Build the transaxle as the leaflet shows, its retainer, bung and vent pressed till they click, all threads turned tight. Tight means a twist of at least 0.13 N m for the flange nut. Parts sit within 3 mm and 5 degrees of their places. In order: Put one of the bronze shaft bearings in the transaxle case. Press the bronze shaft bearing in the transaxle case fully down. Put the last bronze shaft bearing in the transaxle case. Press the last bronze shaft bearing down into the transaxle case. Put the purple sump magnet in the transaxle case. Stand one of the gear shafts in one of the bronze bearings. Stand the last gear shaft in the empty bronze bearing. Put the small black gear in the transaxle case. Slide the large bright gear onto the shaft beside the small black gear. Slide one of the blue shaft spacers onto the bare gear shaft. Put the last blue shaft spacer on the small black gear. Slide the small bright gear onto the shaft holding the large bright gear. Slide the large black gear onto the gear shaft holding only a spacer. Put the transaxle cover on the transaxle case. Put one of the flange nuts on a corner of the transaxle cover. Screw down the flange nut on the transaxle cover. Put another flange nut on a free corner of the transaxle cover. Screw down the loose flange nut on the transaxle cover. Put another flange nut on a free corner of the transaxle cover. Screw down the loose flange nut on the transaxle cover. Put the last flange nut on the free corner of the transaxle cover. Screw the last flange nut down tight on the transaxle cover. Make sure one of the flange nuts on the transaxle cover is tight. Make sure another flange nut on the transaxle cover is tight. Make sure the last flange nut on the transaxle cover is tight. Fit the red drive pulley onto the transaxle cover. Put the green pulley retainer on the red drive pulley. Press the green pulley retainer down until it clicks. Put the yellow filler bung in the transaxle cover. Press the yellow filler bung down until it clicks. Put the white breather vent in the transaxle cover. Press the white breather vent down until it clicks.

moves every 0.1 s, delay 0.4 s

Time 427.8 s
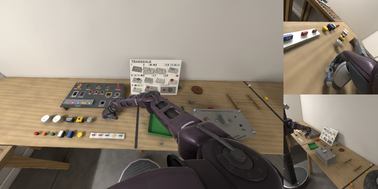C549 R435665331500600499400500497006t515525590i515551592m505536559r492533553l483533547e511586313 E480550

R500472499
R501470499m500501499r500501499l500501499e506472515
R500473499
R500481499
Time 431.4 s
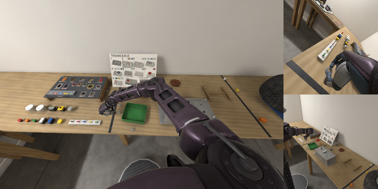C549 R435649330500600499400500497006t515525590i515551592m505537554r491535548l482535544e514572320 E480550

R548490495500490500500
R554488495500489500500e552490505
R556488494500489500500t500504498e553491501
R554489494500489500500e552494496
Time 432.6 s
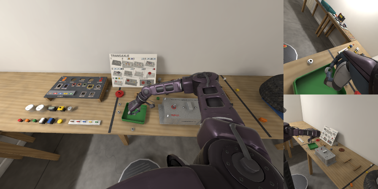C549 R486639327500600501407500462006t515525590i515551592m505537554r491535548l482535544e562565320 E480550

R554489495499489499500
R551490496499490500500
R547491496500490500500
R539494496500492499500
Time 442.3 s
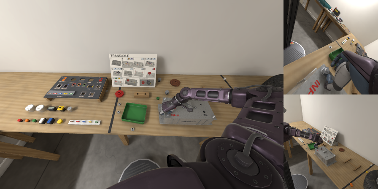C549 R537640326500600501402500479014t511520591i514557591m505536562r492533555l482533550e596559294 E480550

R495500489t505503498
R493500491
R501499493t502504498
R512498496t500504498
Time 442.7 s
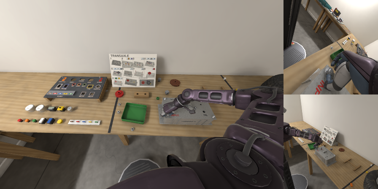C549 R539640323500600501402500479015t513519591i514558591m505536562r492533555l482533550e598558292 E480550

R518499502t498500500
R517499508t497499501
R506499508
R496500505
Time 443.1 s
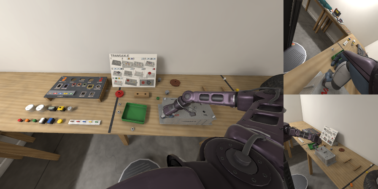C549 R540640320500600500402500479012t517522590i514558591m505536562r492533555l482533550e599558290 E480550

R492500507
R493500510
R496500512i499499501
R500500512i499498500
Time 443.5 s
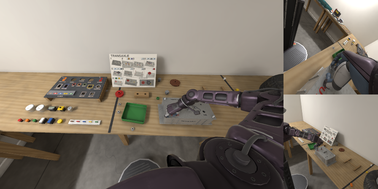C549 R544640322500600500402500479013t515522590i515559591m505536562r492533555l482533550e600557289 E480550

R503500510i499497500
R504501507i499496499
R496501505
R487501504i500495499e494500509
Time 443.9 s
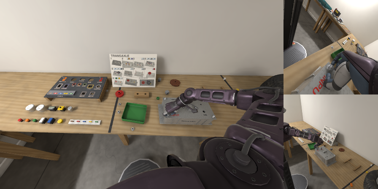C549 R543640326500600500402500479014t514521590i514560592m505536562r492533555l482533550e599558291 E480550

R488501503e494499509
R493500501i499500500
R498499499i500502500
hold
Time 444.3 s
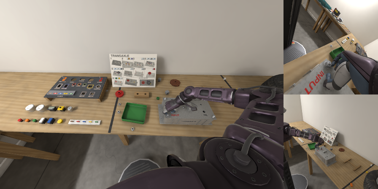C549 R542640329500600500402500479013t514521590i514557591m505536562r492533555l482533550e597558292 E480550

R499499498
R492500495
R487500491
R493499491
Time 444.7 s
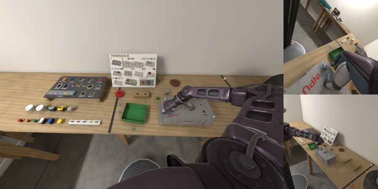C549 R540640329500600500402500479013t514521590i514557591m505536562r492533555l482533550e596558295 E480550

R502499494
R505500494
R505500491
R502500489t503499500
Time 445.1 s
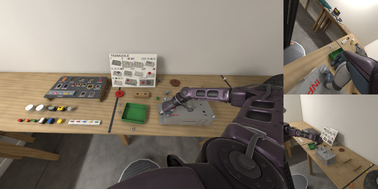C549 R537640327500600501402500479013t514521590i514558591m505536562r492533555l482533550e596558295 E480550

R499500488t504499500
R495500489
R494500491t504501499
R501500492
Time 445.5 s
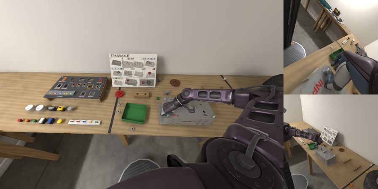C549 R539640324500600501402500479013t512521591i514558591m505536562r492533555l482533550e597558292 E480550

R512501495
R517500502t499501500
R515500508t498500500
R506500507
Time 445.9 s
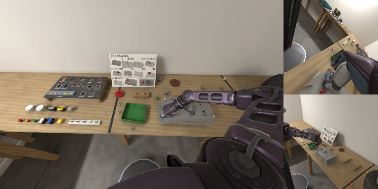C549 R538640321500600500402500479015t516520591i514558591m505536562r492533555l482533550e598557291 E480550

R496500505
R492500506
R493500509
R496500512i499500501
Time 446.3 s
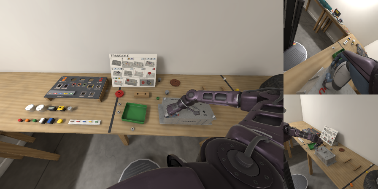C549 R544640322500600500402500479014t515521590i515559591m505536562r492533555l482533550e600557289 E480550

R499500512
R503501510i499497500
R504501508i499497500
R496501505
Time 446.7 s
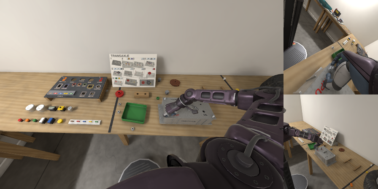C549 R543640325500600500402500479014t514521590i515560591m505536562r492533555l482533550e599557291 E480550

R486501503i500496500
R481501498
R483500492i500500499
R492499491i500501500
